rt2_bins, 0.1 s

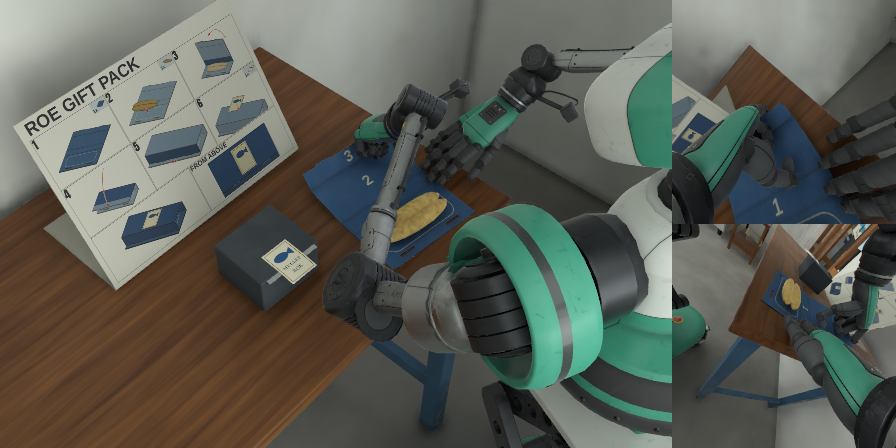R 524 -66 795, 0 14 -99, -18 97 14, 30, tips 55 104 74, 27 144 97, 8 153 102, -18 147 95, -40 123 85. L 574 88 829, -10 -2 -100, -97 -24 10, 31, tips 16 -19 107, 15 -86 108, 6 -43 71, -10 -40 65, -21 -39 58. Base. Camera -379 596 1953, 59 -25 -77, -40 -92 -1

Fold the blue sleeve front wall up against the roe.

0 128 128 128 128 128 128 215 128 128 128 128 128 128 127 128 128 128 128 128 128 128 128 127 128 127 125 134 128 209 128 128 128 129 129 128 128 129 128 128 127 129 128 128 128 128 128 128
